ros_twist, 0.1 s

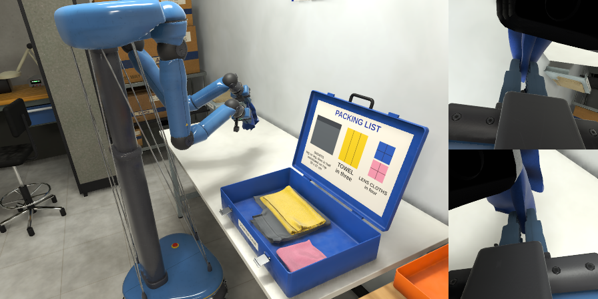R 535 -79 256, 70 37 -61, 58 -79 19, 11. L 581 -23 344, 68 28 -68, -57 78 -25, 11. Base. Camera -447 -1327 850, 49 76 -43, 82 -57 -7

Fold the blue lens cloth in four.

right_twist: {linear: {x: 0.025, y: 0.024, z: -0.021}, angular: {x: 0.30, y: -0.13, z: 0.12}}
right_gripper: {position: 0.006}
left_twist: {linear: {x: 0.000, y: 0.000, z: 0.000}, angular: {x: 0.00, y: 0.00, z: 0.00}}
left_gripper: {position: 0.008}
cmd_vel: {linear: {x: 0.000, y: 0.000}, angular: {z: 0.00}}
